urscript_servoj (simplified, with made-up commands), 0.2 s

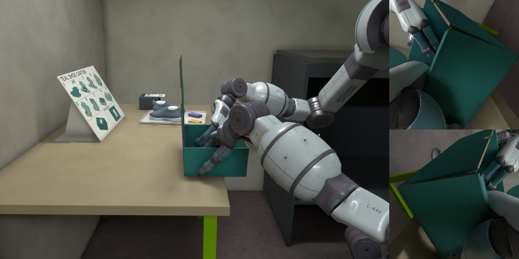R joints 41 38 -15 112 64 -64 -84, 703 -215 809, 66 1 -75, -8 100 -6, 3, tips 22 46 153, 30 70 152, 6 69 153. L joints 48 28 -33 117 38 -66 -49, 683 43 810, 57 8 -82, -13 99 0, 5, tips 21 -50 151, 30 -76 153, 5 -76 156. Torso joints 434. Base. Camera 637 968 1217, 7 -95 -29, -100 -8 1
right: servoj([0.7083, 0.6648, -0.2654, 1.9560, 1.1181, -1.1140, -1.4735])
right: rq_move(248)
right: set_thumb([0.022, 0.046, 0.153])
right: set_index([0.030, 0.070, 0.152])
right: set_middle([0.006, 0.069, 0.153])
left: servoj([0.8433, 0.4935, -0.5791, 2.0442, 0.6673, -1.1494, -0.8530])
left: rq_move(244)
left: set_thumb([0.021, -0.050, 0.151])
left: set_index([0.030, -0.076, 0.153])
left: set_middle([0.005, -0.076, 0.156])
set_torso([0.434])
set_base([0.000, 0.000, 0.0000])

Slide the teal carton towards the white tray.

right: servoj([0.7445, 0.6637, -0.2478, 1.8735, 1.1823, -1.1175, -1.5580])
right: rq_move(255)
right: set_thumb([0.026, 0.081, 0.137])
right: set_index([0.029, 0.055, 0.146])
right: set_middle([0.007, 0.059, 0.149])
left: servoj([0.8895, 0.4412, -0.6058, 1.9777, 0.6362, -1.1416, -0.8619])
left: rq_move(254)
left: set_thumb([0.023, -0.057, 0.149])
left: set_index([0.030, -0.072, 0.152])
left: set_middle([0.006, -0.069, 0.153])
set_base([0.000, 0.000, 0.0003])
